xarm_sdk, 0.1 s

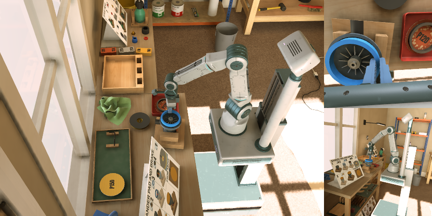R 424 -47 164, 0 0 -100, 1 -100 0, 7. Base. Camera 578 1077 1530, -6 -64 -77, -100 7 2
arm.set_servo_cartesian([423.8, -47.4, 164.3, -179.9, 0.1, 0.8])
arm.set_gripper_position(51)
base.move(0.0, 0.0, 0.0)

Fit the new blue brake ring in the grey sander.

arm.set_servo_cartesian([423.8, -46.2, 160.6, -179.9, 0.1, 0.8])
arm.set_gripper_position(0)
